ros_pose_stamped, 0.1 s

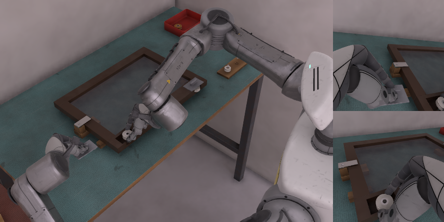R 606 -12 65, 41 29 -87, 59 -81 0, 17, tips 15 26 134, 17 71 136, 7 48 68, -11 46 60. L 673 133 106, -17 -72 -67, -97 23 0, 0, tips 17 -40 135, 17 -60 135, 7 -49 68, -11 -47 61. Base. Camera 66 716 1003, 35 -64 -69, -88 -48 0
right_pose: {position: {x: 0.6064, y: -0.0120, z: 0.0654}, orientation: {x: -0.918, y: -0.301, z: -0.247, w: 0.078}}
right_gripper: {position: 0.0171}
right_thumb: {thumb_x: 0.0145, thumb_y: 0.0261, thumb_z: 0.1340}
right_index: {index_x: 0.0167, index_y: 0.0706, index_z: 0.1356}
right_middle: {middle_x: 0.0070, middle_y: 0.0482, middle_z: 0.0681}
right_ring: {ring_x: -0.0111, ring_y: 0.0463, ring_z: 0.0601}
left_pose: {position: {x: 0.6730, y: 0.1335, z: 0.1056}, orientation: {x: 0.568, y: -0.716, z: 0.252, w: 0.319}}
left_gripper: {position: 0.0000}
left_thumb: {thumb_x: 0.0168, thumb_y: -0.0400, thumb_z: 0.1347}
left_index: {index_x: 0.0174, index_y: -0.0599, index_z: 0.1355}
left_middle: {middle_x: 0.0069, middle_y: -0.0485, middle_z: 0.0685}
left_ring: {ring_x: -0.0111, ring_y: -0.0466, ring_z: 0.0612}
base: {forward: 0.0000, left: 0.0000, turn_left: 0.000}

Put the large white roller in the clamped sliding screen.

right_pose: {position: {x: 0.6064, y: -0.0123, z: 0.0647}, orientation: {x: -0.916, y: -0.300, z: -0.252, w: 0.081}}
right_gripper: {position: 0.0017}
right_thumb: {thumb_x: 0.0156, thumb_y: 0.0382, thumb_z: 0.1314}
right_index: {index_x: 0.0180, index_y: 0.0595, index_z: 0.1327}
right_middle: {middle_x: 0.0069, middle_y: 0.0477, middle_z: 0.0685}
right_ring: {ring_x: -0.0113, ring_y: 0.0461, ring_z: 0.0603}
left_pose: {position: {x: 0.6731, y: 0.1335, z: 0.1056}, orientation: {x: 0.569, y: -0.716, z: 0.251, w: 0.319}}
left_thumb: {thumb_x: 0.0168, thumb_y: -0.0482, thumb_z: 0.1319}
left_index: {index_x: 0.0186, index_y: -0.0526, index_z: 0.1327}
left_middle: {middle_x: 0.0068, middle_y: -0.0480, middle_z: 0.0679}
left_ring: {ring_x: -0.0111, ring_y: -0.0466, ring_z: 0.0613}
